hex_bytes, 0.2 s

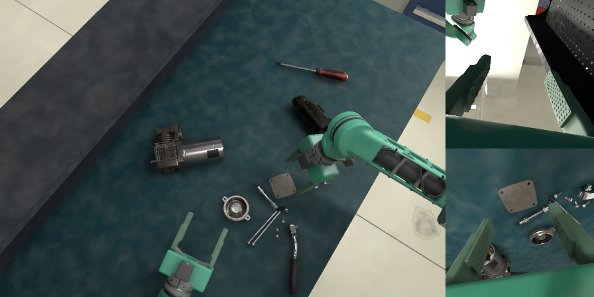R 169 955 287, -36 93 -10, 26 -1 -97, 78. L -63 847 140, 42 -22 88, -91 -6 42, 78. Base. Camera 1033, -3 93 36, 100 3 0

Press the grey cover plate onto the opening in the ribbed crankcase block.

83D7FA7FE81B82F8034008217DA7F48308167D0400800800800
